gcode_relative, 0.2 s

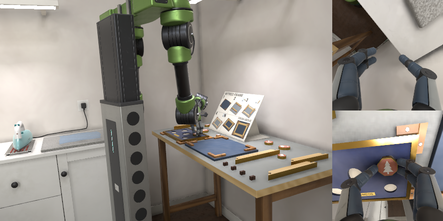R 440 117 873, 0 0 -100, -20 -98 0, 41, tips 0 -30 145, 12 28 146, -12 28 146. L 180 676 943, 0 0 -100, -56 83 0, 50, tips 0 34 145, 12 -33 147, -12 -33 147. Base. Camera -621 -1159 1292, 54 83 -15, 83 -56 -6

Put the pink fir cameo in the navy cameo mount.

T1 G91 G1 X0.1 Y0.2 Z1.9 A0.0 B0.0 C0.0 S45.8
T1 M100 (thumb) 0.0 -2.5 0.1
T1 M100 (index) 0.0 4.1 0.0
T1 M100 (middle) 0.0 3.8 0.1
T2 G91 G1 X0.0 Y0.0 Z0.0 A0.0 B0.0 C0.0 S50.4
